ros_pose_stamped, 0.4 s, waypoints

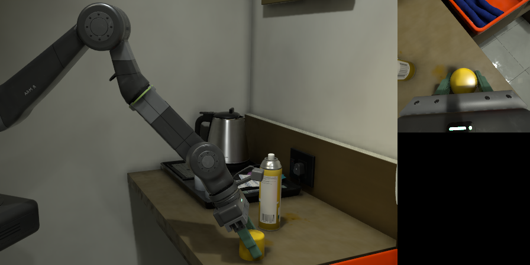R 235 -680 25, 12 -50 -86, -97 -25 0, 54. Camera -651 -919 476, 90 38 -21, 39 -92 0
pose: {position: {x: 0.2351, y: -0.6802, z: 0.0249}, orientation: {x: 0.761, y: -0.592, z: 0.208, w: 0.164}}
gripper: {position: 0.0542}

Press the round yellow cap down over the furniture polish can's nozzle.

pose: {position: {x: 0.2355, y: -0.6806, z: 0.0483}, orientation: {x: 0.761, y: -0.592, z: 0.208, w: 0.164}}
gripper: {position: 0.0500}
